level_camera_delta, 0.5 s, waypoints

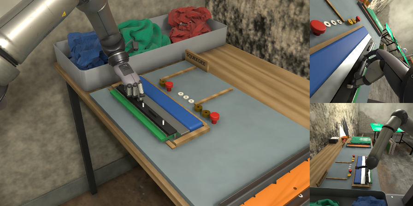R -79 539 815, 1 100 0, 56 -1 -83, 27, tips 12 13 91, 13 67 92, 5 38 53, -8 36 47. Base. Camera 582, -2 57 82, 100 3 0

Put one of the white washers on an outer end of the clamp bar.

R500498501500500500505t500496500i499502500m500499504r500499503 B500500500
